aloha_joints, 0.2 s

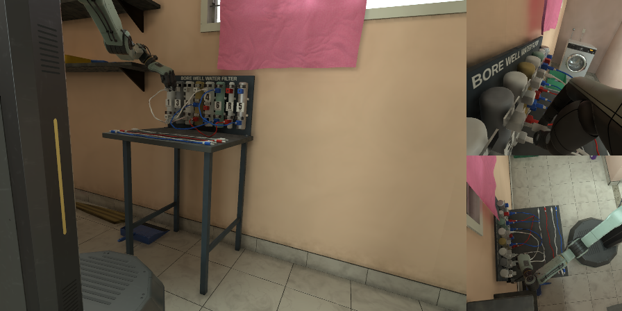R joints -20 58 42 -49 -104 121, 814 80 966, 37 -19 -91, -26 -96 10, 0, tips 20 43 148, 22 68 150, 8 54 76, -13 52 68. Torso joints 594. Base. Camera -565 -648 887, 95 23 -20, 24 -97 5
[-0.354, 1.020, 0.741, -0.858, -1.823, 2.111, 0.00, 0.020, 0.043, 0.148, 0.022, 0.068, 0.150, 0.008, 0.054, 0.076, -0.013, 0.052, 0.068, 0.594, 0.000, 0.000, 0.000]

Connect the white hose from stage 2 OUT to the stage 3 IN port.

[-0.352, 1.036, 0.709, -0.855, -1.810, 2.121, 0.00, 0.022, 0.062, 0.142, 0.025, 0.050, 0.143, 0.008, 0.054, 0.076, -0.013, 0.052, 0.068, 0.594, 0.000, 0.000, 0.000]
